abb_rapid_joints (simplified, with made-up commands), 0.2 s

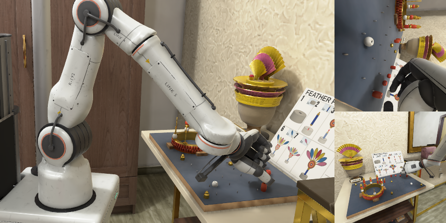R joints 13 9 126 -76 -60 3, 642 59 65, 80 8 -59, -9 100 1, 12, tips 24 43 155, 25 91 157, 9 62 105, -14 57 94, -31 55 85. Torso joints 367. Camera 378 -963 527, -4 96 -27, 100 6 6
MoveAbsJ [13.1,8.9,126.2,-76.3,-59.8,3.1], v10, fine, tool0;
g_MoveTo 12.1;
Set_thumb [24.3,42.7,154.8];
Set_index [24.9,90.8,156.9];
Set_middle [9.1,61.6,105.1];
Set_ring [-14.3,57.1,94.1];
Set_little [-30.5,55.4,84.7];
Set_torso [367.0];

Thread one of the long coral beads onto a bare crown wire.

MoveAbsJ [13.2,9.5,126.7,-75.5,-59.5,1.2], v40, fine, tool0;
g_MoveTo 12.3;
Set_thumb [25.0,42.9,154.7];
Set_index [24.9,90.8,156.8];
Set_middle [9.1,61.6,105.2];
Set_ring [-14.4,57.2,94.3];
Set_little [-30.9,56.3,83.8];
